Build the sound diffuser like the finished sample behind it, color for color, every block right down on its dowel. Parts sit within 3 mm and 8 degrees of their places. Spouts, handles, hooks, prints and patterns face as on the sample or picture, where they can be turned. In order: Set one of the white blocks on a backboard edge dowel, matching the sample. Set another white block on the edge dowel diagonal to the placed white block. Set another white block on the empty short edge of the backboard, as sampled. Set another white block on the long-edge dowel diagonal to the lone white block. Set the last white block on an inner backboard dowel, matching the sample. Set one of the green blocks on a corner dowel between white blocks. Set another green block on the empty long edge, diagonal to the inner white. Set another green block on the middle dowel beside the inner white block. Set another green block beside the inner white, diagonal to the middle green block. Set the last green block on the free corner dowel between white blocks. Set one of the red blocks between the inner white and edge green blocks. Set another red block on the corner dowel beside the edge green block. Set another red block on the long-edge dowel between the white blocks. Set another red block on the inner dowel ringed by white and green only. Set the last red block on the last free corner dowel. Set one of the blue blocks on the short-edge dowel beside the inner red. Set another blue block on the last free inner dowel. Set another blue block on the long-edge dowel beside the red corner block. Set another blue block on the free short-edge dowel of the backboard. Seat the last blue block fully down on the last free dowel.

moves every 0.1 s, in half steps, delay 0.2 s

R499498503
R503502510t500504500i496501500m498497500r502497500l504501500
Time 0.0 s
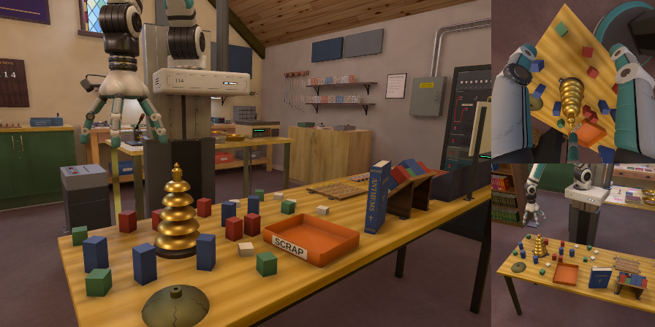C511 R434517423500600500591500543158t500410647i585472647m553573647r447573647l415472647e441371481

R508506521t500507500i493502500m496494500r504494500l507502500
R513512532500502500500t500510500i491503500m494492500r506492500l509503500
R519516540t500510500i490503500m494492500r506492500l510503500
R522520547500502500500t500509500i490503500m494491500r506491500l510503500
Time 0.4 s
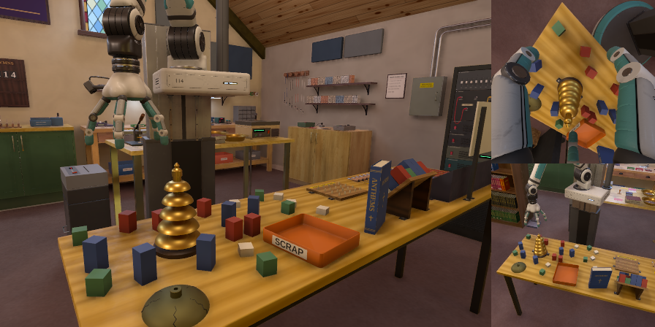C511 R435518426500600500591500542153t500416647i580474647m550568647r450568647l420474647e441371482

R526522554500502500500t500506500i490504500m494491500r506491500l510504500
R528524562500504500500t500505500i490504500m494491500r506491500l510504500
R529528566499504498500t500505500i490504500m493491500r507491500l510504500
R530528568499504498500t500507500i490503500m493491500r507491500l510503500
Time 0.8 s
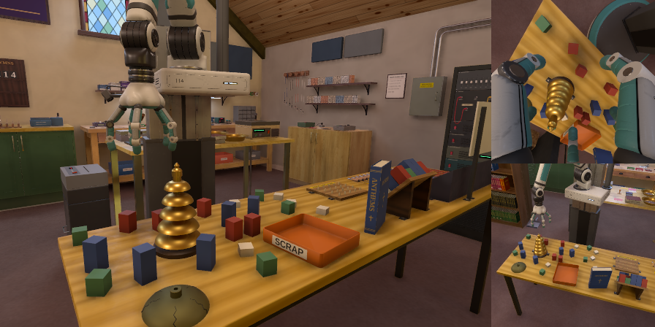C511 R440523436500600500591500541129t500426647i568478647m542558647r458558647l432478647e443370483

R530528568t500508500i489503500m493491500r507491500l511503500
R532528567500502500500t500508500i489503500m493491500r507491500l511503500
R533530564500504500500t500508500i489503500m493491500r507491500l511503500
R536530561500504500500t500509500i489504500m493491500r507491500l511504500
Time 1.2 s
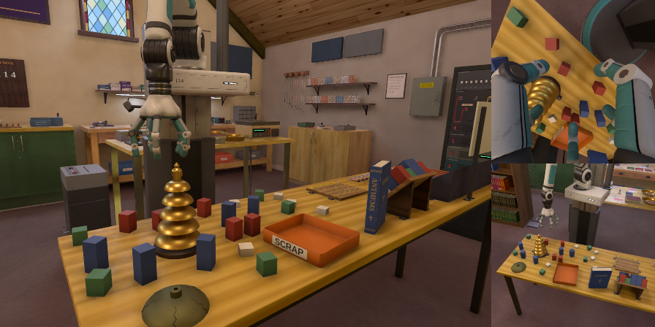C511 R447530451500600500592500538106t500435647i556482647m534547647r466547647l444482647e447370482

R539532559t500509500i489504500m493490500r507490500l511504500
R543532557500502500500t500509500i489504500m493490500r507490500l511504500
R547534551500504500500t500509500i489504500m493490500r507490500l512504500
R551534546500504500500t500510500i488504500m493490500r507490500l512504500
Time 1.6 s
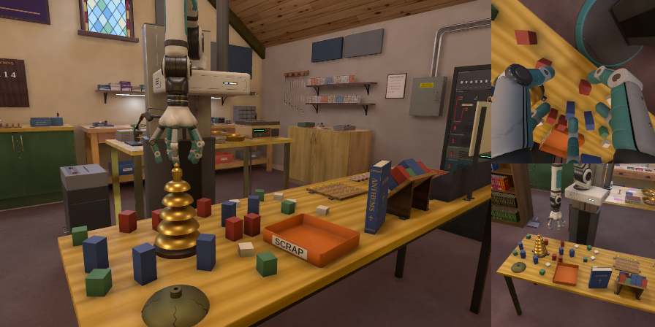C511 R456537464500600500593500536081t500445647i543486647m526537647r474537647l457486647e453373479

R555534540500504500500t500511500i494502500m496495500r504495500l506502500
R557534539t500512499i494502499m497496499r503496499l505502499
R554536538500502500500t500512499
R554538538500504500500t500503499i495501498m497496498r503496498l505502498
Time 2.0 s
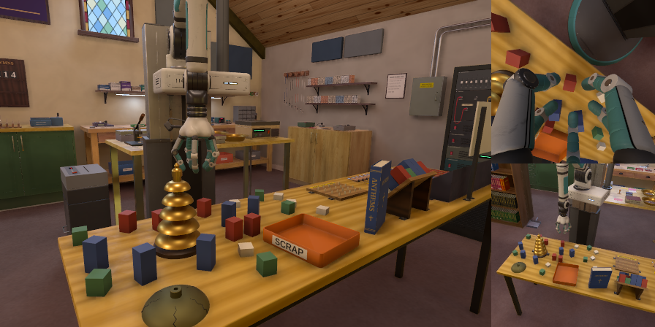C511 R468545473499600500594501533057t500458647i532490647m519527647r480527647l468490647e466379474

R553538537501504497500t500507497i486504495m492488495r508488495l514504495
R553538537501504497500t500501500i500500501m500500501r500500501l500500501
R550538536t500503501
R544536532500502500500
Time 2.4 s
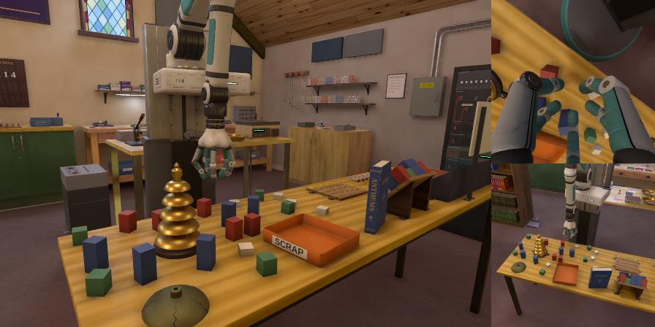C511 R481553482499600500595500531040t500467645i524492644m515520644r485520644l476492644e483388474

R539534526499502498500t500503499i495502498m497496498r503496498l505501498
R530532521t500501500i501499500m501501500r499501500l499499500
R521530516502502499500i502499500
R514524511l496499501
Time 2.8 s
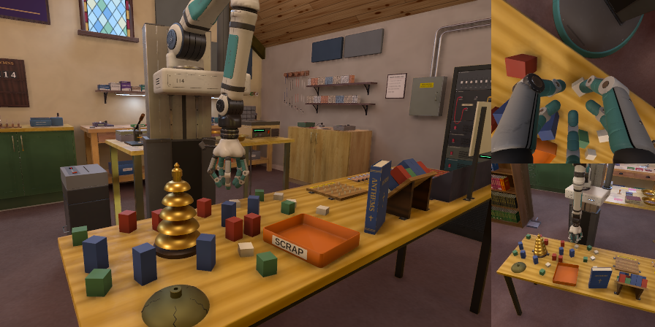C511 R491562488500600499596501529042t500469646i526492646m516522646r484522646l474491646e499397478

R507518505
R502510504499500498500
hold
hold
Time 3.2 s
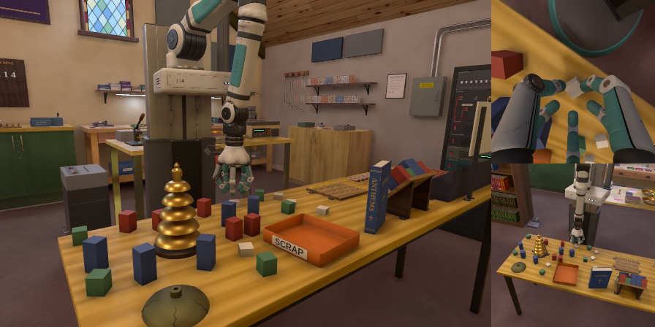C511 R494567490500600500596500528046t500468646i530490647m518525647r482525647l471490647e505403479

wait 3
R496498500
hold
R496498502
hold
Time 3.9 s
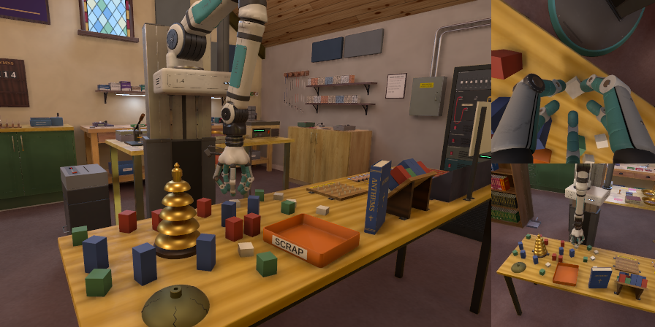C511 R494567490500600500596500528046t500468646i530490647m518525647r482525647l470490647e505404479

hold
R504516505
R510532506
R507534505
R501526502
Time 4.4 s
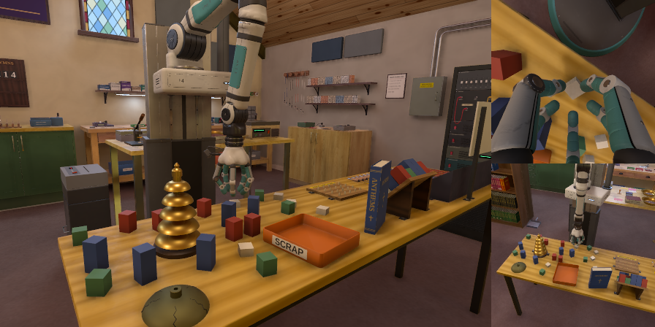C511 R494568490500600500596500528046t500468646i530490647m518525647r482525647l470490647e506405479

R498520501
R497518499t500501500i499501500m499499500r501499500l502500500
R498512501t500504500i495502500m497496500r503496500l505501500
R498506501t500504500
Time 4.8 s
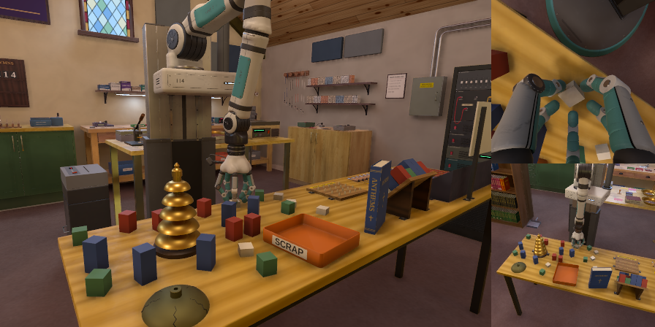C511 R495575491500600500596500528046t500469646i530490647m518525647r482525647l470490647e509412478

Rt500504500i495501500m497496500r503496500l505502500
Rt500504500i495502500m497496500r503496500l505502500
Rt500504500i495502500m497496500r503496500l505502500
Rt500504500i495502500m497496500r503496500l505502500
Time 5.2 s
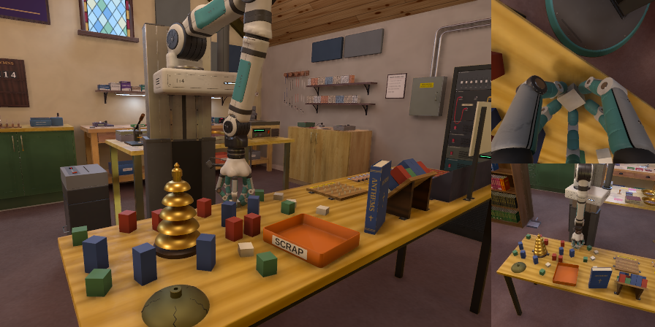C511 R495577491500600500596500528038t500473646i525492647m516521647r484521647l475491647e510415477

Rt500501500i498500499m499498499r501498499l502501499
Rt500509495i488504493m493489493r508489493l513504493
R498496501t500516491i478507486m486480486r514480486l523507486
R504480503500502500500t500521487i472509481m483476481r517475481l529509480
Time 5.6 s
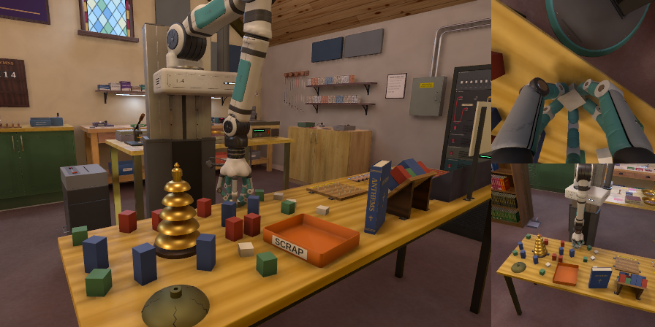C511 R495577491500600500596500528033t500474647i523493647m514520648r486520648l477493648e510414478

R513464505500504500500t500521488m487477484r512477484l528509481
R536456510500508500500i473507483m494480488r505480488l528507482
R559456512500510500500i473504484m496481490r504481490l528503483
R580458515500512500500i473502484r503481490l528501483
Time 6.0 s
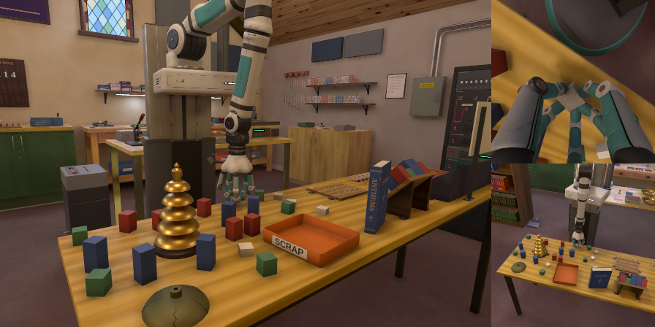C511 R497573491500600500596500527024t500474647i521496645m506515643r494515643l479496645e510410480

R593462518500514500500
R596464520500514500500m497481490r503481490
R596466520502514499500
R596470520502514499500i472502483m499481490r502481490l529501482
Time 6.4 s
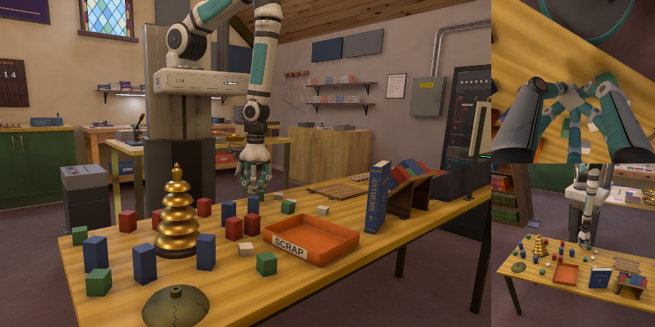C511 R514564494500600500598501518024t500473647i521496645m506515644r493515644l479496645e514400494

R598470520500514500500
R599472526499514498500t500524487m500481491r500481491
R597472531499514498500
R594474535500514500500m501482492r499482492l530501482
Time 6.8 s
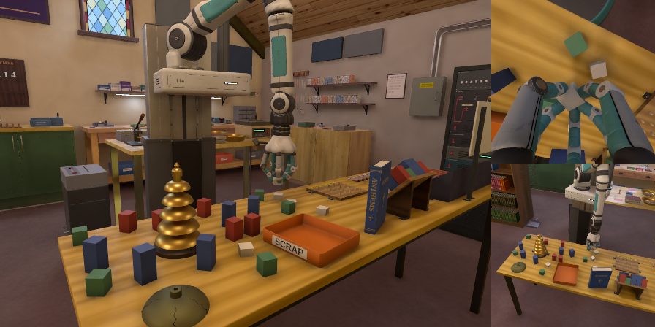C511 R536558499499600500600501507024t500473647i521496645m507515644r493515644l479495645e517395506

R594476539500514500500i471502482l529501482
R592478545502514499500
R590478548501514497500
R587478552499514498500t500525486m501482492r499483492
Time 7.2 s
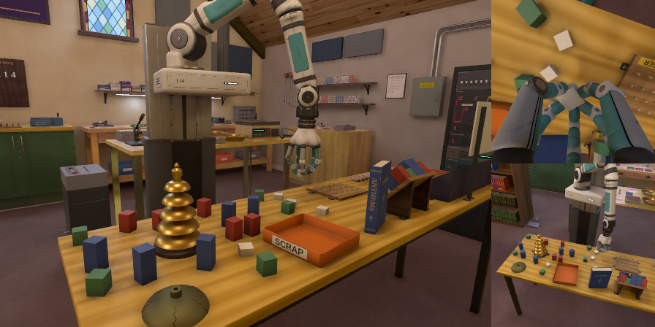C511 R558552506499600499600501496025t500473647i521496645m508515644r492515644l479495645e521395516

R586480554500514500500
R585482557502514499500i470501482m502483493r498483493l530500482
R584482560501514497500
R580482557499514498500
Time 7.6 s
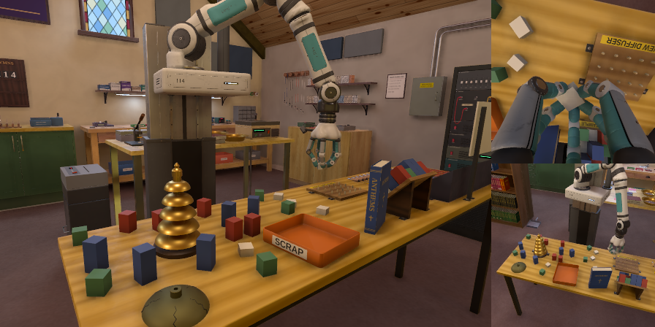C511 R578548517499600499599501485025t500473647i521495645m509515645r491515644l479495645e524399524

R575482555500514500500
R565484547502512499500
R551488538502508499500t500526485i470501481m502484492r499484492l530500481
R537492527501506497500
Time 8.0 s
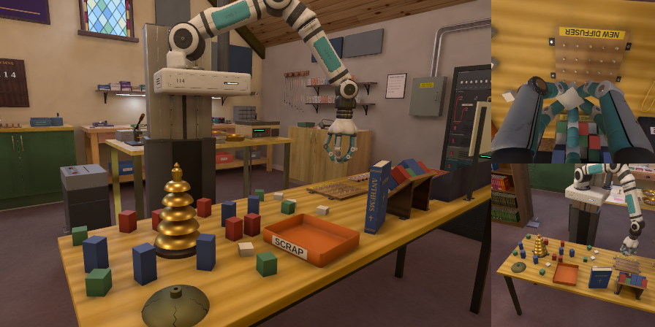C511 R596545530499600499597501475026t500473647i521495645m510515645r490514645l479494646e528405532

R525492519499504498500i470500482m502484493r499485493l530499481
R511494510
hold
hold
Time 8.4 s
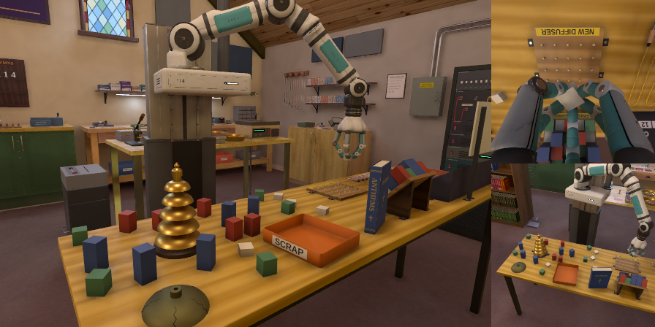C511 R606543536500600500595500470027t500473647i521494645m512515645r489515645l479494646e530410535

hold
R484510503502510499500
R470524508502520499500
R461534512500526500500
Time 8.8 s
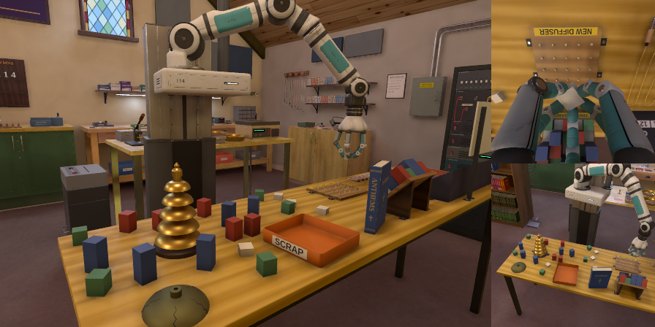C511 R606543537500600500595500470027t500473647i521494646m512515645r489515645l479494646e531411536

R456540514500530500500t500526484i470500482m499485493r499485494l530499481
R451544514500532500500
R451544514499534498500
R456546514500534500500
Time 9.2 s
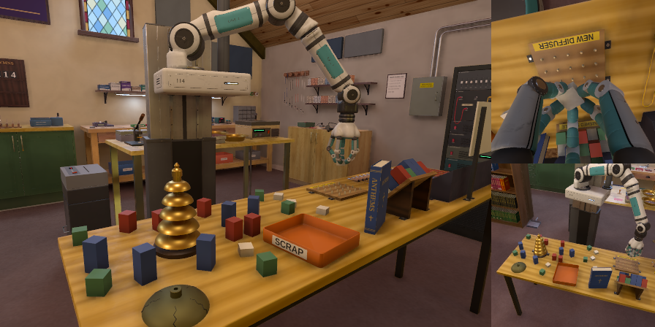C511 R599550539500600500588500452027t500473647i521494646m512515645r489515645l479494646e531411537

R458548514500532500500
R463548511500530500500
R469544508500528500500
R478534506500522500500
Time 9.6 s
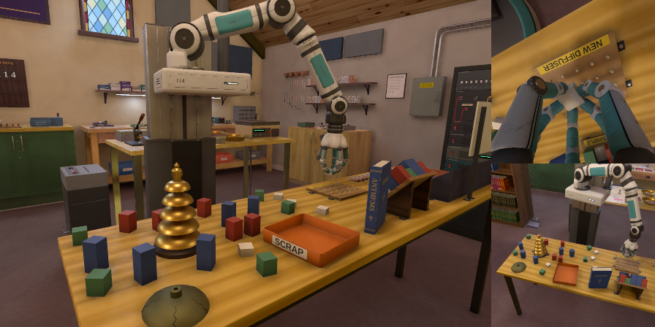C511 R589561542500600500573500431028t500473646i521494646m512515645r488515645l479494646e531414539

R488524503500514500500
hold
R498502501
hold
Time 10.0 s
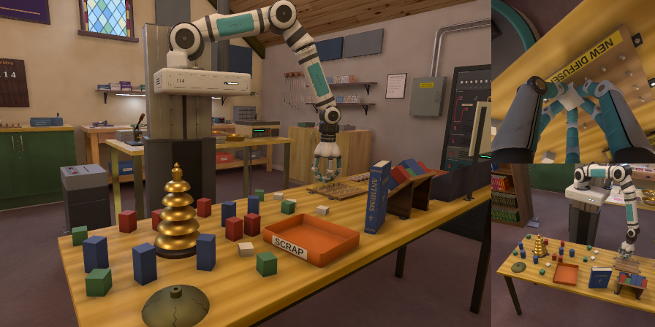C511 R585569543500600500560500420028t500473646i521494646m512515645r488515645l479494646e533418540

hold
R499498498
R500498496500496500500
R500502496
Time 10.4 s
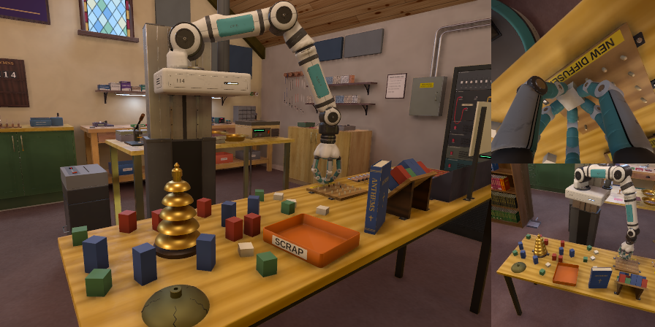C511 R585570543500600500560500420028t500473646i521494646m512515645r488515646l479493646e533419540

R499510498
R498514501
R498516501
R498518501
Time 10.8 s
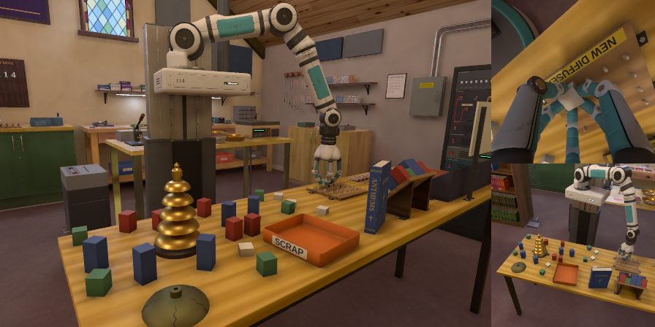C511 R585572543500600500561500421028t500473646i521494646m512515645r488515646l479493646e533420539

R496522500
R496524500
R496526500t500522489i473508483m484480483r516480483l527509483
R494528501
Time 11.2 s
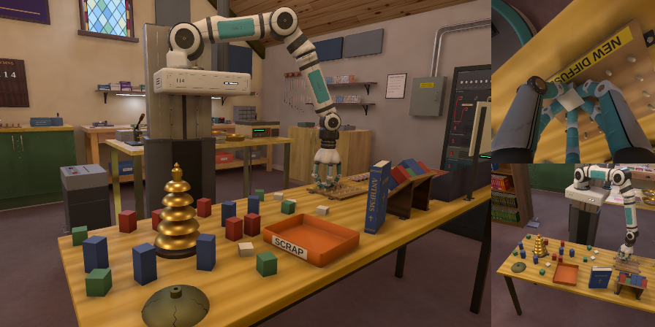C511 R585575543500600500561500421027t500473646i521494645m512515645r488515645l479493645e534424539

hold
hold
hold
R495516498t500511495i486503493m495489494r506489493l515503493
R496510500t500499500i499500500m500499500r500499500l501500500
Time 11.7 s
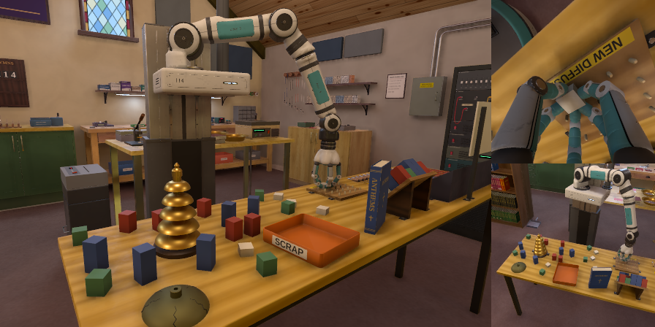C511 R585576543499600500561501421024t500474646i520496644m506516643r493516644l479496645e534425540

R496506500i501500500m501500500r499500500l499500500
R496502500499500498500m501500500r499500500
R496500500t500500499i501500500m501500500r500500499
R496498500t500499499i501500500m501500499r499500499l499500500
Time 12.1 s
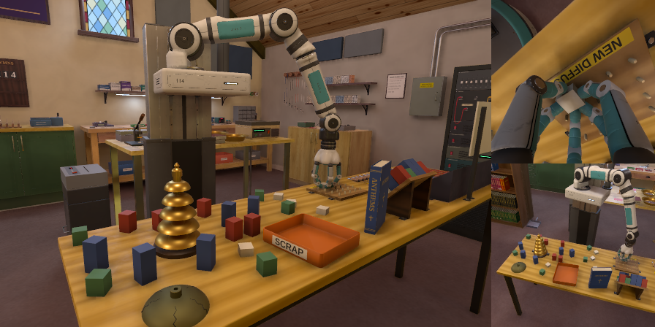C511 R585575543500600500561501421028t500472646i521496644m507517644r492517644l478495645e534425540

Rt500498499i502499500m501501499r499501499l498499500
R498494501t500498500i502499500m501501499r498501500
R498476501t500499500i502499500l497499500
R496458500t500501500r499500500
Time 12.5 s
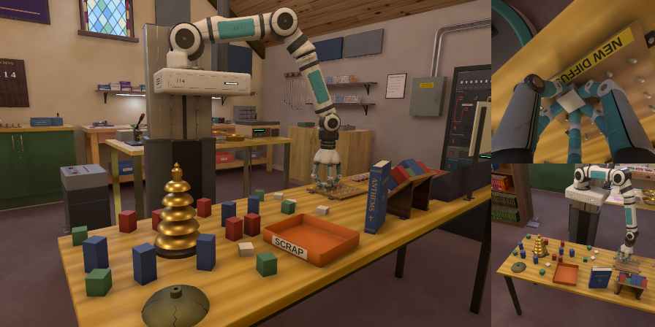C511 R585575543500600500561500421031t500471645i523495644m508519644r491519644l477495645e534424540

R482452491500494500500t500502500l499499500
R466458481500486500500t500499501i505497501m506505502r494505501l496497501
R447468468500478500500m508506502r493506502
R428476457500474500500i505496501m508505502r493506502l496497501
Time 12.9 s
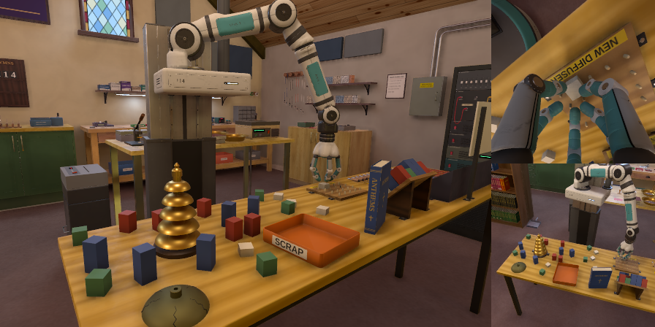C511 R583567542500600500564500423032t500471645i524495644m509519643r490519644l475494645e532417539

R416484449500472500500t500498501i503498501m505503502l497498501
R408492447500470500500r497502501
R404498444500468500500i501499501m502501501
R407504445498470501500
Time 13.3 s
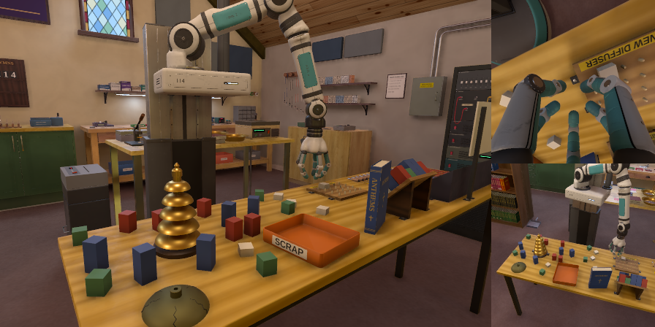C511 R567563532501600500578500437045t500469646i529491646m517525646r483525646l471491646e529406534

R408512447498470501500
R414516450500470500500
R426520458500476500500
R442524466498480501500
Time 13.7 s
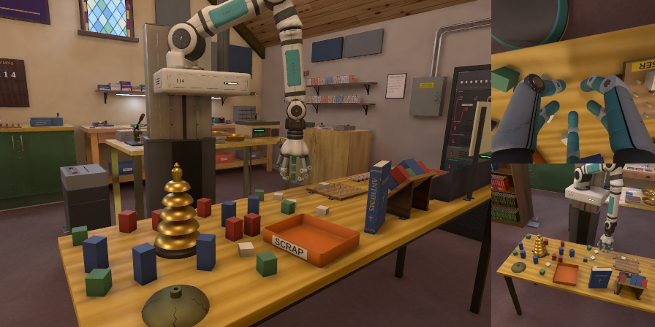C511 R546565520501600500591500458047t500468647i530490647m518525646r482525646l470491646e526402524

R463526478501484502500
R480524490501490502500
R492512497500496500500
hold
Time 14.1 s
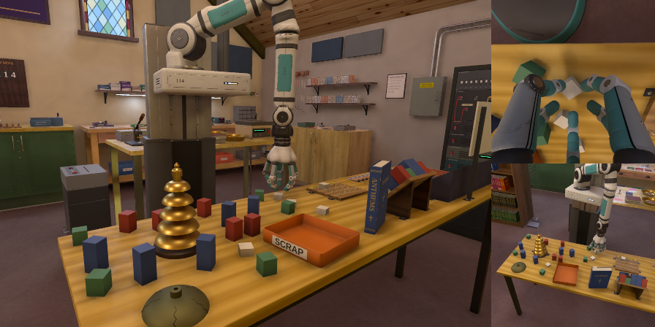C511 R536570514500600500596500471047t500468647i530490647m518525646r482526646l470491646e526405516

hold
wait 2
R498512501500498500500
R498524501
R500524500
